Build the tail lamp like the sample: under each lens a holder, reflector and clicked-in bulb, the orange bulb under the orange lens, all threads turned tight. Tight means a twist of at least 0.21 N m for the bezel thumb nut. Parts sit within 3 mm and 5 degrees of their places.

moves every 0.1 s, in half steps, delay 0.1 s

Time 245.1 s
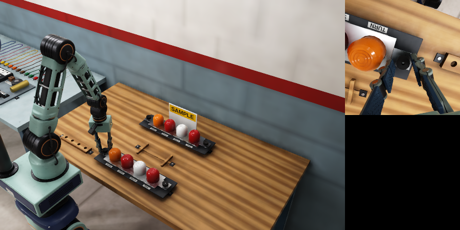C535 R419775568500600500400500495036e402627532

R500500500500396500500
R500500500500396500500
R500502500500396500500
R500502500500396500500
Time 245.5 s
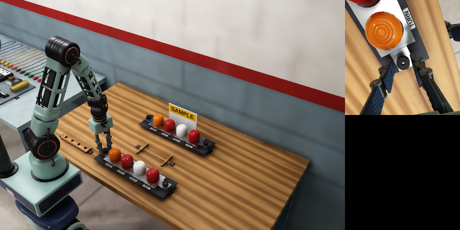C535 R419775568500600500434500425036e408628529

R500500500501394499500
R500500500501394499500
R499500499500396500500
R500500500500398500500
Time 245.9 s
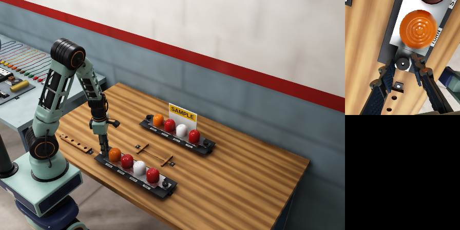C535 R419775568500600500519500402036e415629525

R500500500500398500500
R499500501500398500500
R499500501500396500500
R500500500500414500500
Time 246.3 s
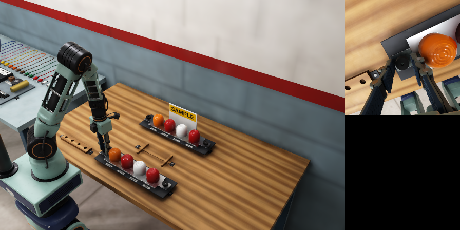C535 R419775568500600500577500436036e420631522

R501500499501458501500
R500500500
R500500500500500500500
R499500501500500500485
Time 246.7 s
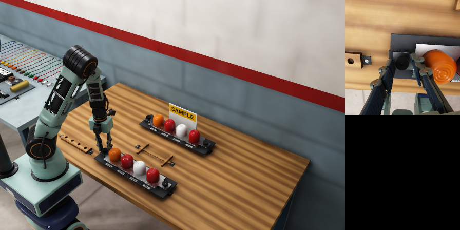C535 R419775568499600500596501471036e424633519

hold
hold
hold
hold
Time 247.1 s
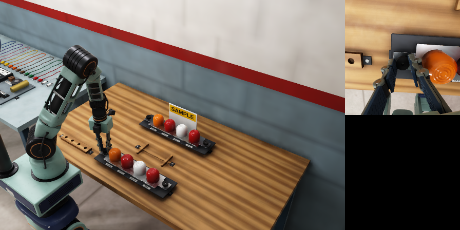C535 R419775568500600500596501471027e424633519

R501500499500502500493
R501500499500520500500
R501500499500562500504
R501500499500594500500
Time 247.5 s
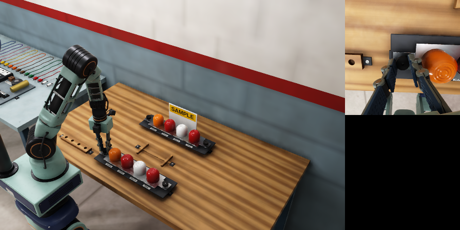C535 R419775568500600501591501459026e422632520

R500500500499602501500
R500500500499604501500
R500500500499604501500
R500502500499604499500
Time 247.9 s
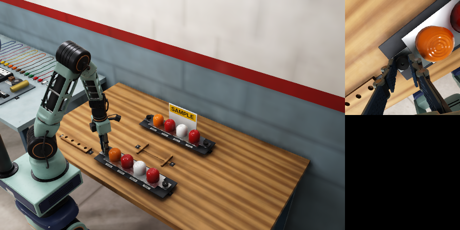C535 R419775568499600501544501410026e417630523

R500502500499604499500
R500502500499606501500
R500502500499604501500
R501502501499602501500
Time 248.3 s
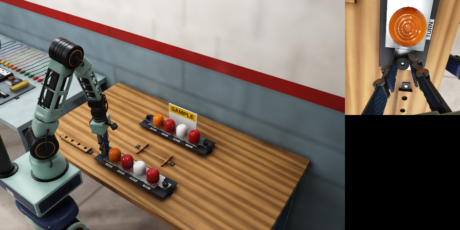C535 R419775568500600501466501406026e410628527

R501502501499604501500
R501502501499604501500
R501502501499604501500
R503502503499604501500
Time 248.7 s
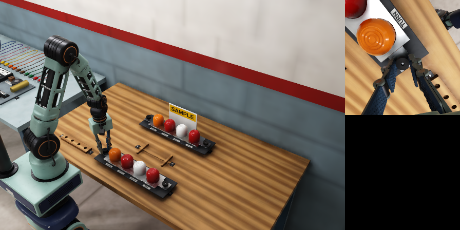C535 R419775568500600501409500458026e405627530

R503502503499604501500
R503502503499604501500
R504502502500606500500
R504502502500604500500
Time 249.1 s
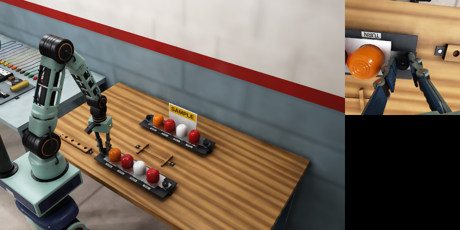C535 R419775568500600500411500545026e399627534

R504502502500606500500
R506502500500604500500
R506502500500606500500
R506502500500604500500
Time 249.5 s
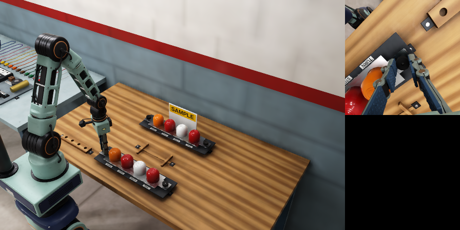C535 R419775568499600500461499592026e395627537

R507502499499604499500
R507502499499604499500
R507502499499606499500
R506502498499604499500
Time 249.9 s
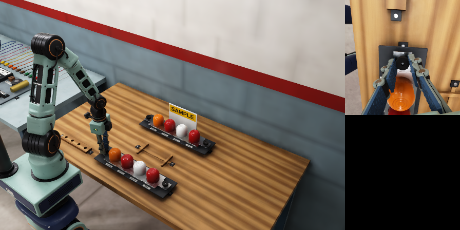C535 R418775568499600501548500588026e389628540

R506502498499604499500
R507502496497602500500
R507502496497606500500
R507502496499606499500
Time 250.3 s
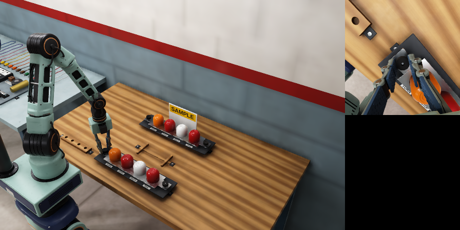C535 R419775569499600501596500528026e384629544

R504502496499606499500
R504502496497606500500
R504502496497604500500
R504502496499586499500
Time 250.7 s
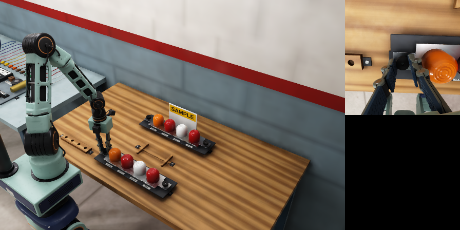C535 R419775569500600501591501459026e379630547

R504502496500544500500
hold
hold
R500500500500500500500
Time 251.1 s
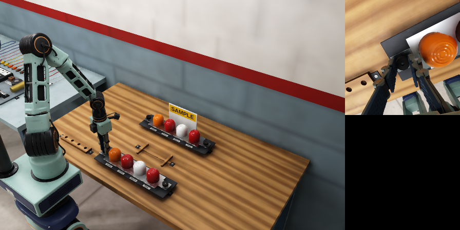C535 R419776569500600501568501427026e375632550

hold
hold
hold
R501500499500498500510
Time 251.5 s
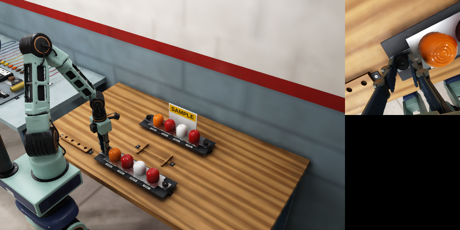C535 R419776569500600501568501427026e375632550

R501500499500500500509
R500500500500500500500
hold
R500500500500498500500
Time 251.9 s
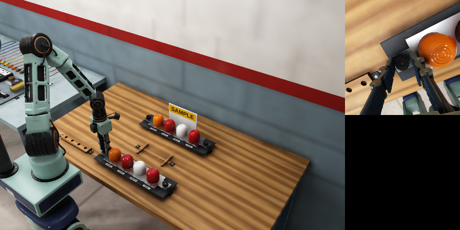C535 R419775569500600501568501427036e375632549

R501502499499466499500
R500502497499424499500
R500500497500402500500
R501500499500394500500
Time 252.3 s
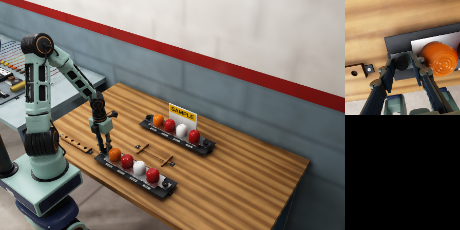C535 R419776568500600500590500456036e377631548

R500500500500394500500
R499500501500394500500
R500500500500396500500
R500500500500398500500
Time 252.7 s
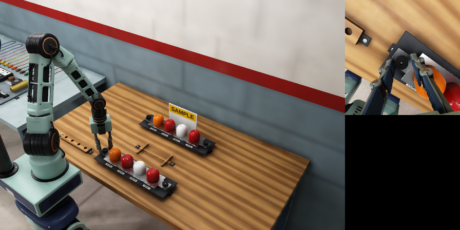C535 R419776568500600501593500536036e384629544

R501500501500398500500
R500500500500396500500
R500500500500394500500
R500500500500398500500
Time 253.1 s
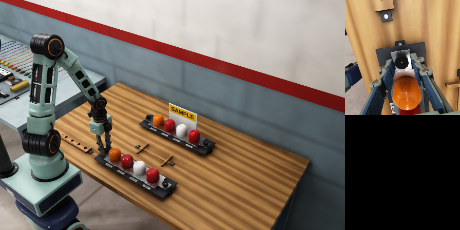C535 R419776568500600501530499595036e391628540

R500500500500398500500
R500500500500394500500
R500500500500394500500
R499500501500396500500
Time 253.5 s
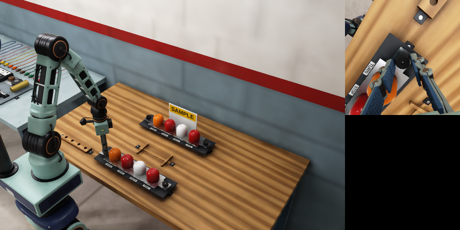C535 R419776568500600501463500593036e395627537

R499500501500394500500
R500500500500396500500
R500500500500396500500
R500500500500398500500
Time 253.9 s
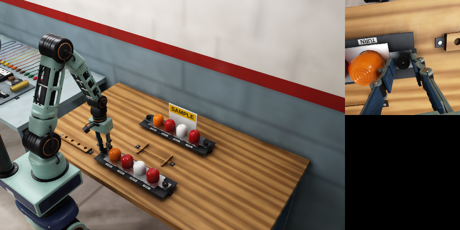C535 R419776568500600500407500537036e400627535

R500500500500396500500
R500500500500396500500
R500500500500396500500
R499500499500396500500
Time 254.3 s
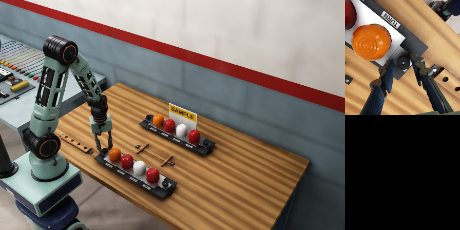C535 R419776568500600500408500460036e405627532

R499500499500394500500
R500500500500396500500
R501500501501396499500
R500500500503396500500
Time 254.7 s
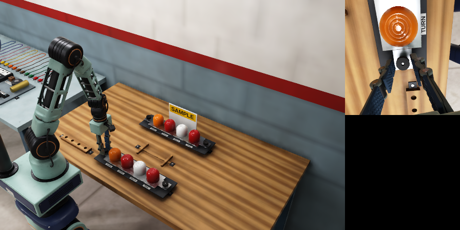C535 R419776568500600500465500406036e410628528

R499500499500394500500
R500500500500398500500
R500500503500396500500
R500500500500396500500
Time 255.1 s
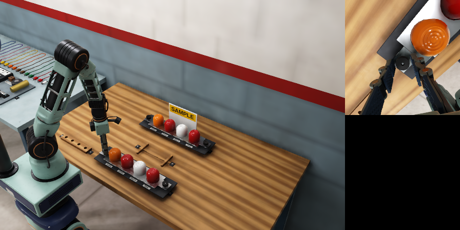C535 R419776568500600500551500414036e417630524

R500500500501396499500
R499500499501398499500
R500500500500428500500
R500500500500472500500
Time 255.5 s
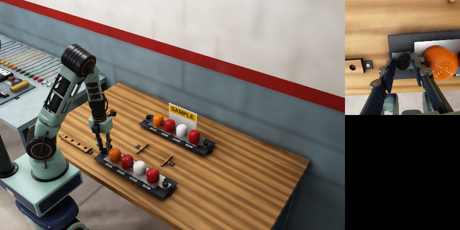C535 R419776568500600500595500468036e424633520

hold
R500500500500500500485
R500500500
hold
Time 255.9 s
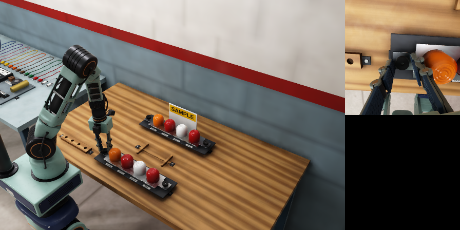C535 R419776568500600500596500471033e424633520

hold
hold
hold
R500500500500502500493
R500500500500532500500
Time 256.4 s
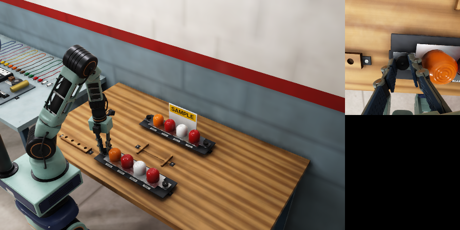C535 R419776568500600500595500470026e424633520

R501500499500574500504
R501500499499598501500
R500500500499606501500
R500500500500606500500
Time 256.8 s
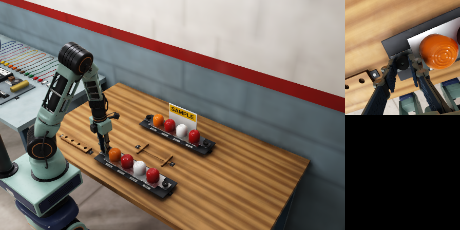C535 R419776568500600500556500417026e418630523

R500500500500604500500
R500500500500604500500
R500502500500606500500
R500502500499602501500
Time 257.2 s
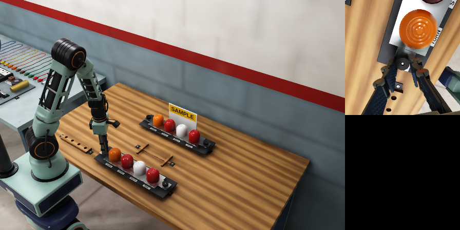C535 R419776568500600500489500401026e413629526

R501502501499602501500
R501502501500604500500
R501502501500606500500
R501502501499604501500
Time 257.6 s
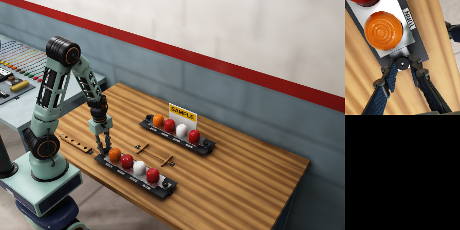C535 R419776568500600501416500446026e406627530

R501502501499604501500
R501502501500604500500
R503502503500604500500
R504502502499606501500
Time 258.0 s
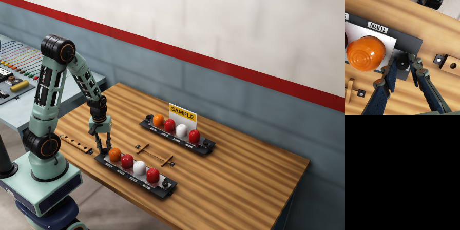C535 R419776568500600501403500523026e401627533

R504502502499604501500
R504502502500604500500
R504502502500606500500
R506502500500606500500
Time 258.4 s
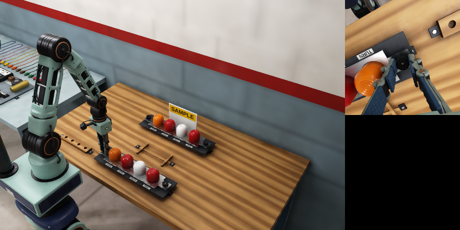C535 R419776568499600500440500580026e398627536

R506502500500604500500
R506502500499604499500
R506502500499604499500
R507502499499604499500
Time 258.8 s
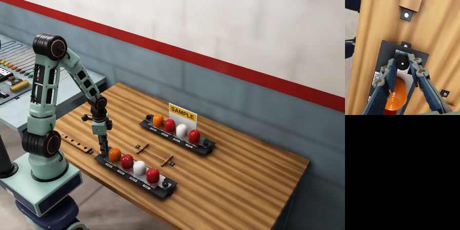C535 R419776568499600501525500597026e392628540

R506502498499604499500
R506502498499606499500
R506502498499606499500
R506502498499590499500
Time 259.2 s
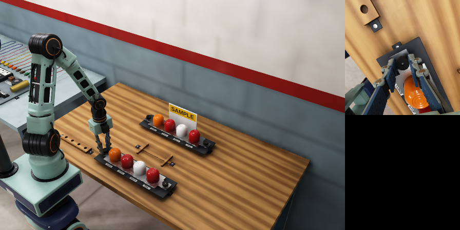C535 R419776568499600501587500550026e386628543

R506502498497568500500
R506502498497554500500
R506502498499552499500
R506502498499552499500
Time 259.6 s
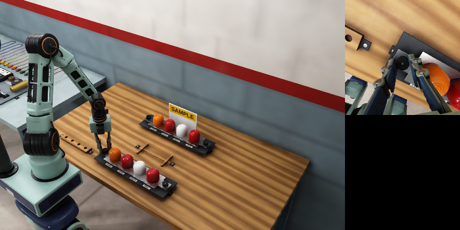C535 R419776569499600501599500511026e384629545

R506502498499552499500
R506502498499538499500
hold
hold
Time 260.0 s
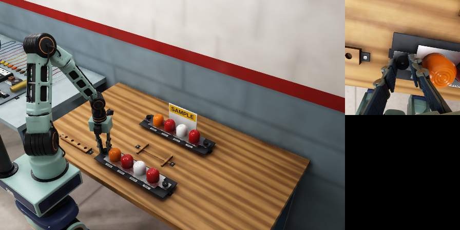C535 R419776568500600501598501480027e381630547

R500500500500500500500
hold
hold
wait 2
R501500499500500500510
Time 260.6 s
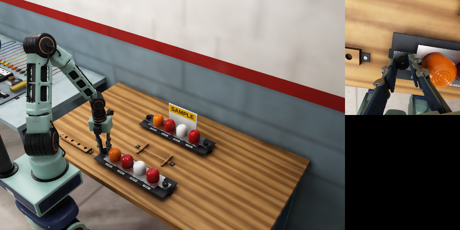C535 R419776568500600501598501480026e380630546

hold
hold
hold
R500488500
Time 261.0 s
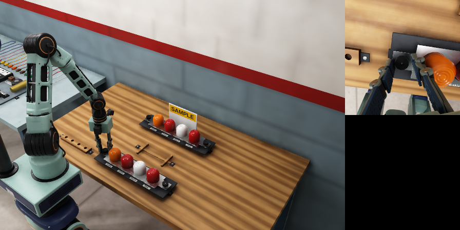C535 R419776568500600501598500480037e381630546

R503464500500502500500
R503444500500494500500
R501436499499480499500
R500436500499470499500
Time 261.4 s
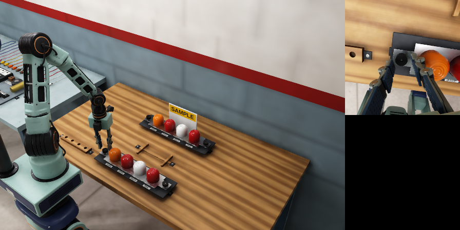C535 R419767568500600501599500484037e377625536

R499436501500466500500
R500434500500466500500
R500436500500468500500
R500442500499470501500
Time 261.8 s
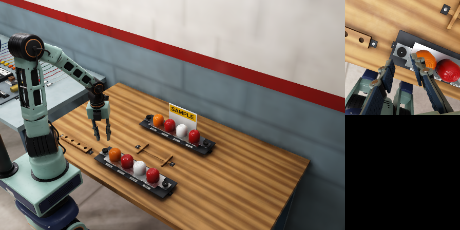C535 R419754568500600501600500505037e378621523

R501454499497476500500
R500468500499484499500
hold
hold
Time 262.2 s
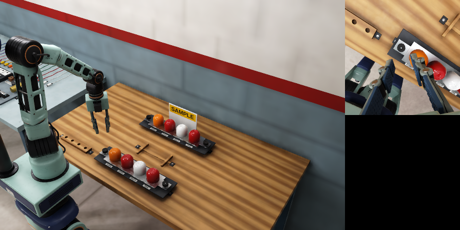C535 R419744568500600501597499523037e382619510

hold
hold
hold
hold
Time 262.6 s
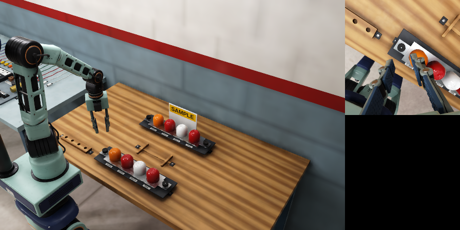C535 R419744568501600500597499523037e382619510

hold
hold
hold
hold
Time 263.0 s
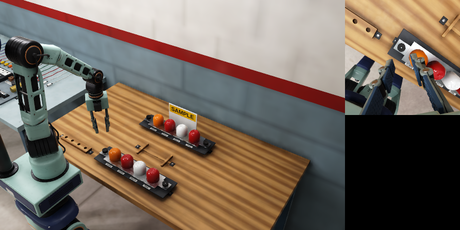C535 R419744568500600500597499523037e382619510

hold
hold
hold
hold
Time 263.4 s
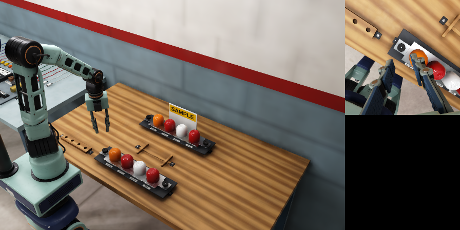C535 R419744568500600500597499523037e382619510

done
